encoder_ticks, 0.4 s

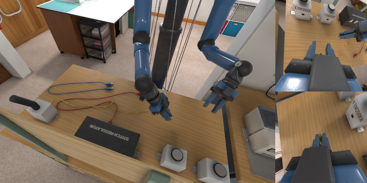R joints -11 23 69 39 -76 -68, 603 23 74, 15 65 -74, 97 -25 -2, 12. L joints 15 -1 109 38 -73 -31, 553 204 138, 64 -44 -63, -39 -89 23, 36. Torso joints 795. Base. Camera 940 -109 632, -64 -6 -77, -17 98 6
1925,2315,2837,2491,1180,1276,12,2216,2032,3293,2480,1213,1690,36,795,0,0,2048

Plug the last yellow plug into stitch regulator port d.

1976,2196,3042,2324,1213,1563,0,2203,2006,3285,2600,1184,1777,36,795,0,0,2048
